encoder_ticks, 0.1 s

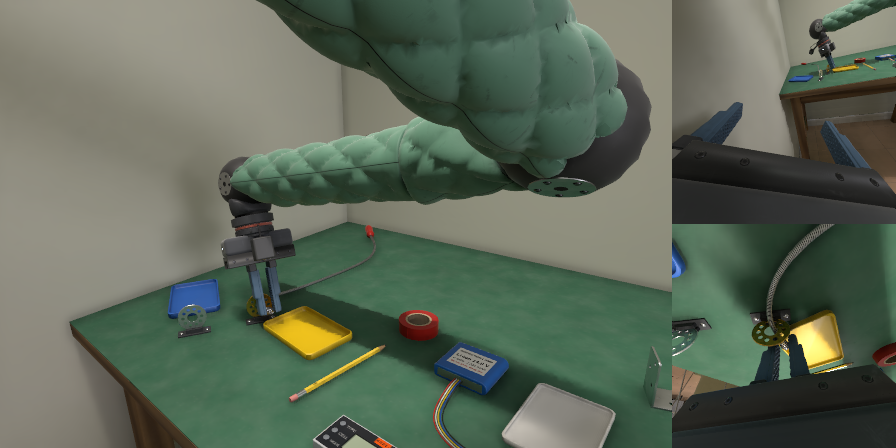R joints 34 59 -56 103 70 -99 24, 599 -437 836, -35 -8 -93, 23 -97 0, 14. L joints -28 56 -29 132 50 11 131, 408 173 909, 69 -72 -7, -67 -60 -43, 110. Torso joints 824. Camera -65 -431 1171, 94 -18 -29, -20 -98 -5
2440,2722,1414,3215,2843,918,2323,14,1726,2690,1720,3548,2615,2179,3534,110,824

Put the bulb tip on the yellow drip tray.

2440,2721,1414,3215,2843,918,2324,0,1726,2691,1720,3548,2616,2179,3534,110,824
